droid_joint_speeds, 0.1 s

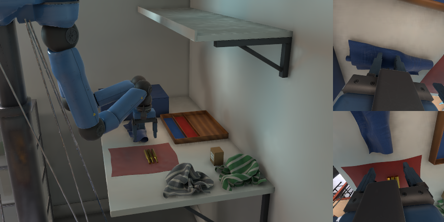R joints -38 9 101 0 -110 -48, 399 29 52, 0 0 -100, 100 -7 0, 80. L joints -3 -2 110 0 -107 -1, 420 197 30, 1 0 -100, -7 -100 0, 36. Torso joints 692. Base. Camera 71 -1374 709, 28 90 -35, 95 -30 -1

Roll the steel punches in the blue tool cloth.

[0.00, 0.00, -0.01, 0.00, 0.00, 0.00, 0.14, -0.01, 0.10, -0.11, 0.00, 0.00, 0.01, 0.61, 0.000, 0.000, 0.000, 0.00]
